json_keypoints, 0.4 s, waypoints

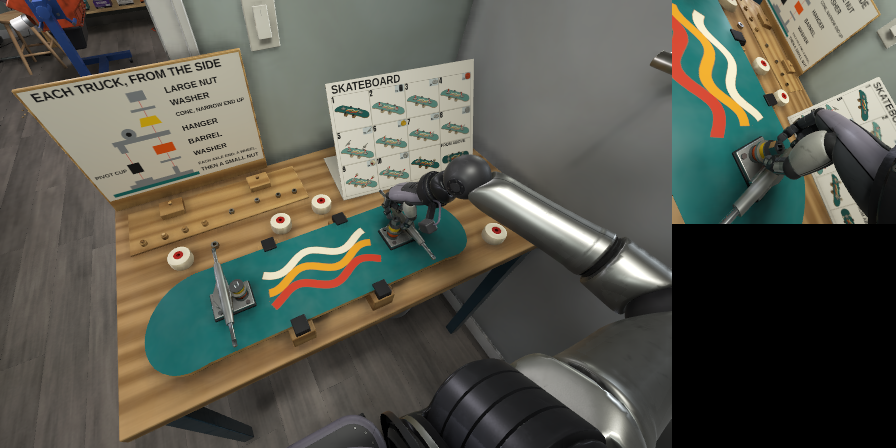R 435 -324 127, -2 0 -100, 94 34 -2, 15, tips 13 20 104, 13 58 105, 6 37 62, -8 34 55. Base. Head -25 52. Camera 118 -34 636, 56 -26 -79, -42 -91 0
{"arm": {"points": [436.8, -324.3, 246.6, 417.9, -330.4, 126.9, 451.1, -318.3, 126.3], "thumb": [13.0, 19.6, 104.4], "index": [12.9, 58.3, 105.0], "middle": [5.7, 36.8, 61.9], "ring": [-8.3, 34.1, 55.2]}, "base": [0.0, 0.0, 0.000], "head": [-0.435, 0.906]}

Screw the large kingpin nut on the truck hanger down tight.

{"arm": {"points": [435.6, -324.4, 247.6, 431.5, -342.2, 127.8, 439.0, -308.2, 127.5], "thumb": [12.9, 19.5, 104.4], "index": [12.9, 58.2, 105.0], "middle": [5.6, 37.1, 62.0], "ring": [-8.3, 34.1, 55.3]}, "base": [0.0, 0.1, 0.000]}
